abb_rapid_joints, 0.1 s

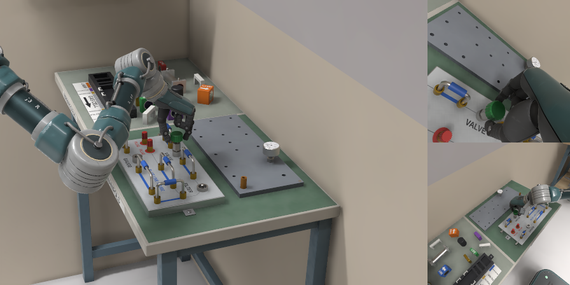R joints 46 41 -54 115 30 -87 57, 541 -111 62, -1 -1 -100, 100 -3 -1, 18, tips 16 24 124, 15 69 126, 7 45 63, -10 42 56, -22 42 51. Torso joints 690. Base. Camera 9 -1581 840, 35 82 -45, 92 -38 2
MoveAbsJ [46.0,40.9,-53.6,114.6,30.1,-87.2,56.8], vmax, fine, tool0;
g_MoveTo 18.4;
Set_thumb [15.9,23.8,124.5];
Set_index [14.7,69.4,125.5];
Set_middle [6.6,45.0,62.7];
Set_ring [-10.0,42.3,56.1];
Set_little [-21.8,41.7,50.9];
Set_torso [689.9];
Set_base [0.0,0.0,0.0];

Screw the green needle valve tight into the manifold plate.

MoveAbsJ [47.7,47.5,-53.9,111.6,48.2,-68.9,27.8], vmax, fine, tool0;
g_MoveTo 22.5;
Set_thumb [15.4,20.0,124.5];
Set_index [14.8,73.0,125.5];
Set_middle [6.6,42.8,70.0];
Set_ring [-10.0,40.4,62.1];
Set_little [-21.3,40.2,55.5];
Set_base [0.0,0.1,0.0];
